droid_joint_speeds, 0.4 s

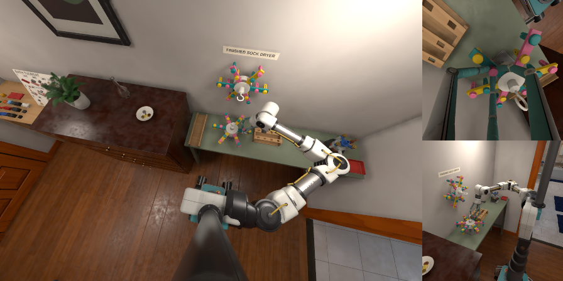R joints 88 53 -88 119 90 -76 -38, 539 -134 940, 5 25 -97, -24 94 23, 17, tips 0 -14 198, 13 8 199, -13 8 199. Torso joints 354. Base. Camera 62 3 1853, 35 8 -93, 21 -98 0

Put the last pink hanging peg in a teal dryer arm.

[-0.02, -0.01, -0.01, -0.01, -0.02, 0.01, 0.00, 0.99, 0.000, 0.000, 0.000, 0.000, 0.000, 0.000, 0.000, 0.000, 0.000, 0.000, 0.000, 0.000, 0.000]
